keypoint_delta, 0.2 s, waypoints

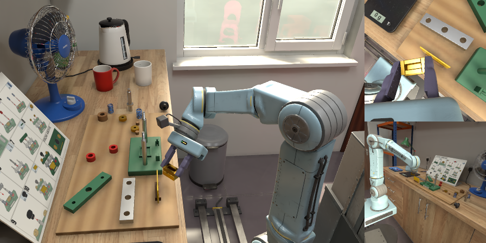R -33 555 647, -50 64 -59, -76 0 65, 39. Base. Camera 664, 1 54 84, 100 -1 0

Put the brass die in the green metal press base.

R496456514487498509504498499
